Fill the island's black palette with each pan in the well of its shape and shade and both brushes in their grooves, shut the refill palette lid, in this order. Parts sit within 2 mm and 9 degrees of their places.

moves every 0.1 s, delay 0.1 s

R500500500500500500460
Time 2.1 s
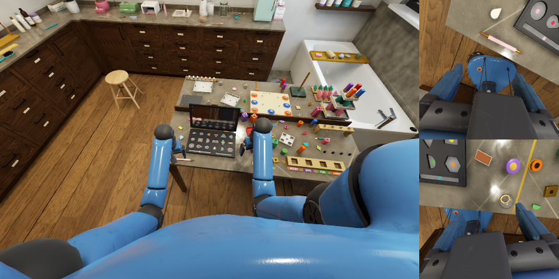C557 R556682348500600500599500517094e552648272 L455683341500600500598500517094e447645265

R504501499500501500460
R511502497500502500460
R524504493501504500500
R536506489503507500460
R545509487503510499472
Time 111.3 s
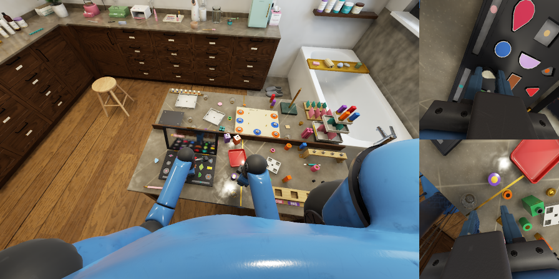C557 R541682311499600508555494583042e556646230 L475708328500600500488500599026e449648252

L501502500
L500501500
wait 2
L500500500500500500510
L500500500500500500505
hold
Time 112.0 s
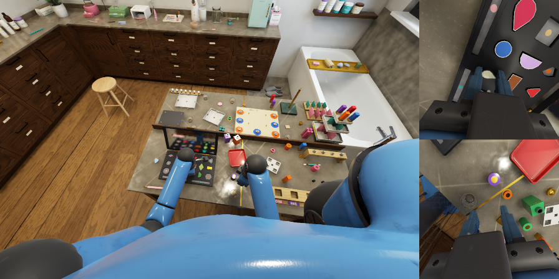C557 R541682311499600508555494583042e556646230 L475709328500600500488500599026e449648252

hold
hold
hold
hold
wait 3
L498490501500499500500
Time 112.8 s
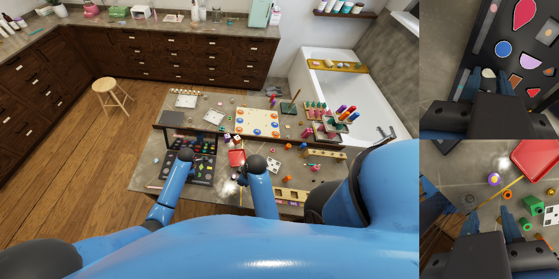C557 R541682311499600508555494583042e556646230 L475709328500600500488500599031e449648252

L493480503500496500500
L478475509500485500500
L463474515500474500506
L457476518500467500500
L456480519499464500500
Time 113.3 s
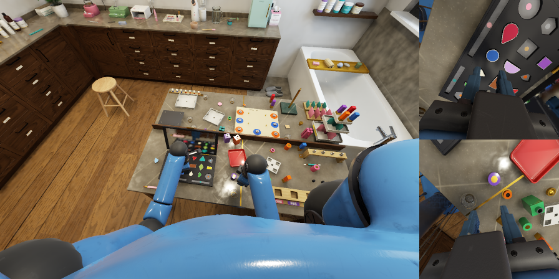C557 R541682311499600508555494583042e555646231 L465699332500600500467500594031e448648254

L457485518499461500500
L457488518500460501500
L457492518500461501500
L455494519500462501500
L454497519500465501500
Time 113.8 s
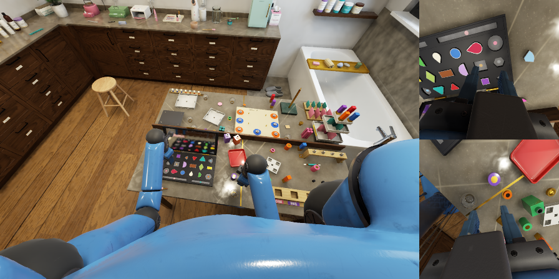C557 R541682311499600508555494583042e555646230 L442691342501600500412501548037e444646264

L455498519500469500500
L464499515500478500500
L476499510500488501500
L489500504500495501500
L497499501
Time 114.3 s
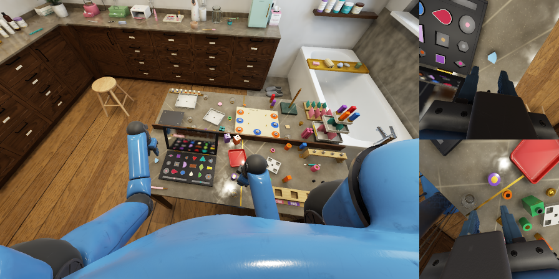C558 R541682311499600508555494583042e556646230 L421690351500600499400500500037e437642274

hold
hold
hold
hold
L501508499
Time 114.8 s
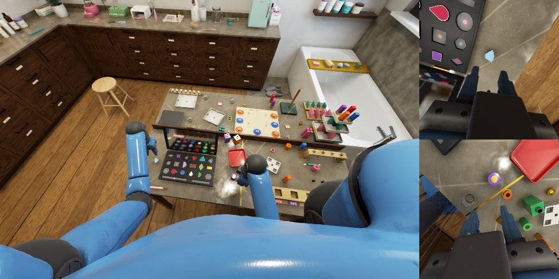C557 R541682311499600508555494583042e555646230 L420690352500600500400500499037e436641275

L501517498501501500500
L501529497
L500537497500501500500
L500535499
L500527500
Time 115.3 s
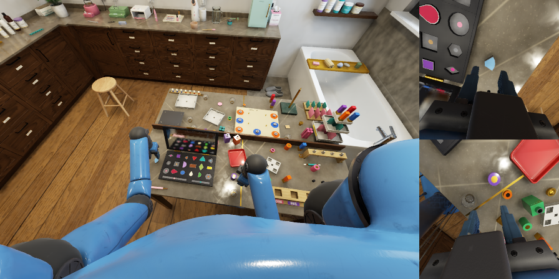C557 R541682311499600508555494583042e555646231 L420702351500600500400500500037e437642273

L500518500
L500510500
L500504500
hold
hold
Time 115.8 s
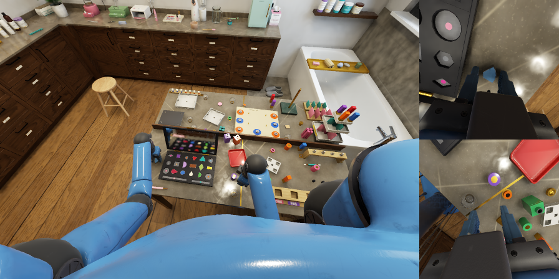C557 R541682311499600508555494583042e556646230 L420711351500600500400500501037e437642273

L500500500500500500484
hold
hold
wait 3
L500500500500500500496
hold
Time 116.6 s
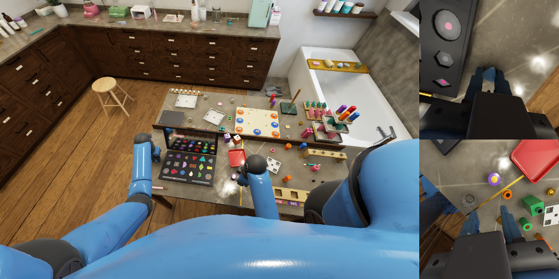C557 R541682311499600508555494583042e556646230 L420711351500600500400500501024e437642273

hold
L500486499
L501471499500501500500
L502456500500503500500
L505449500500507500500
L517460500499518500500
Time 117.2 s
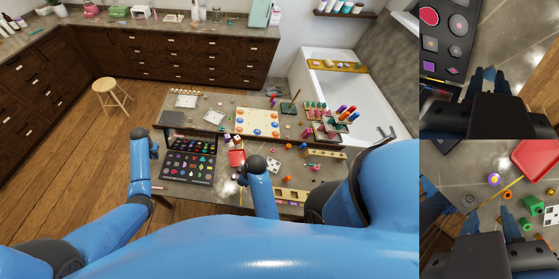C557 R541682311499600508555494583042e556646230 L421697351500600501400500504024e437643272

L529477499499528500500
L536493500500536500500
L538502500500541500500
L537505499500544500500
L535505499500544499500
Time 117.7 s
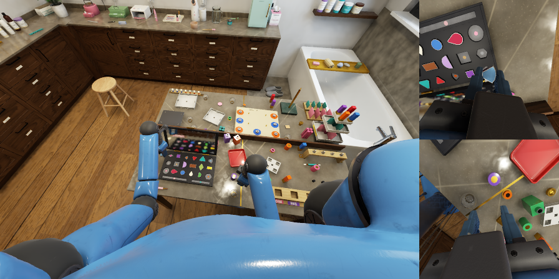C557 R541682311499600508555494583042e555646230 L438689350499600500422499562024e442643272

L533505499500544499500
L532505499500545500500
L531505499500545500500
L530505500500545500500
L530504500500544500500
